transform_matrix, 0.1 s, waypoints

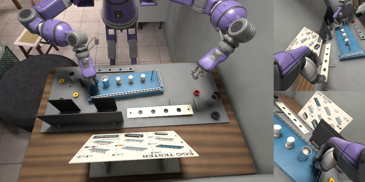R 524 -133 119, -1 0 -100, 97 25 -1, 8, tips 15 35 124, 24 58 125, 6 57 125, -10 41 59. L 592 376 234, 0 0 -100, -52 85 0, 34, tips 15 -22 125, 23 -72 126, 6 -71 125, -10 -40 66. Base. Camera 989 58 797, -49 4 -87, 6 100 1
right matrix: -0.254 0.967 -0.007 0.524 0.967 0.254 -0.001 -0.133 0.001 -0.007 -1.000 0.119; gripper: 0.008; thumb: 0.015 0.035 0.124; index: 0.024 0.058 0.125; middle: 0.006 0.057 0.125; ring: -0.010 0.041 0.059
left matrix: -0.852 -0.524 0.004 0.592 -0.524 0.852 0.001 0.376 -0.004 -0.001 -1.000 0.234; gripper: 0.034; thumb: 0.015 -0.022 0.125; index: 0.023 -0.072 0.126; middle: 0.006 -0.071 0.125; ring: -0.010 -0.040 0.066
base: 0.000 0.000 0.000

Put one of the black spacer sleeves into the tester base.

right matrix: -0.256 0.967 0.003 0.524 0.967 0.256 -0.002 -0.132 -0.003 0.002 -1.000 0.107; gripper: 0.000; thumb: 0.015 0.041 0.122; index: 0.023 0.056 0.124; middle: 0.006 0.056 0.124
left matrix: -0.859 -0.512 0.003 0.593 -0.512 0.859 0.000 0.376 -0.003 -0.001 -1.000 0.234; ring: -0.010 -0.040 0.065
base: 0.000 0.000 -0.001
